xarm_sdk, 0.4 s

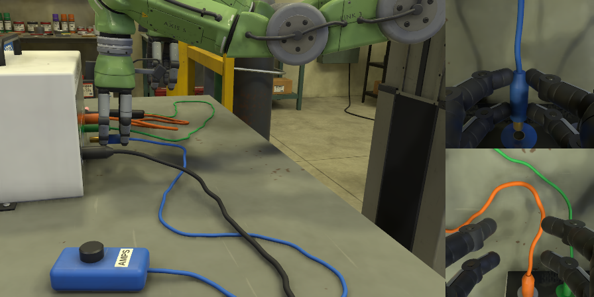R 477 -174 136, 7 0 -100, -2 100 0, 39, tips 18 -28 146, 18 27 146, -18 28 147, -18 -28 146. L 589 -4 64, 7 0 -100, 1 100 0, 8, tips 19 11 146, 18 -13 146, -18 -14 147, -18 13 146. Base. Camera 607 765 293, -27 -91 -31, -96 28 3
right.set_servo_cartesian([477.2, -174.2, 135.8, 179.9, 4.1, -178.8])
right.set_gripper_position(265)
right.move_thumb(18.1, -27.9, 146.3)
right.move_index(18.4, 27.4, 146.2)
right.move_middle(-18.4, 27.8, 146.8)
right.move_ring(-18.4, -27.9, 146.4)
left.set_servo_cartesian([589.1, -4.3, 64.3, 179.8, 3.8, 179.4])
left.set_gripper_position(54)
left.move_thumb(18.5, 11.1, 146.0)
left.move_index(18.4, -12.8, 145.8)
left.move_middle(-18.4, -14.4, 146.7)
left.move_ring(-18.4, 13.1, 146.4)
base.move(0.0, 0.0, 0.0)

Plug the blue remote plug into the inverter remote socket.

right.set_servo_cartesian([477.1, -174.2, 135.7, 180.0, 4.1, -178.8])
right.set_gripper_position(266)
right.move_thumb(18.5, -27.4, 146.3)
right.move_index(18.4, 27.7, 146.2)
right.move_middle(-18.4, 27.8, 146.1)
right.move_ring(-18.4, -28.0, 146.3)
left.set_servo_cartesian([597.7, -2.3, 64.5, 179.7, 3.7, 179.4])
left.set_gripper_position(0)
left.move_thumb(18.0, -6.4, 137.6)
left.move_index(18.4, 14.2, 131.7)
left.move_middle(-18.4, 15.7, 130.6)
left.move_ring(-18.4, -15.1, 132.2)
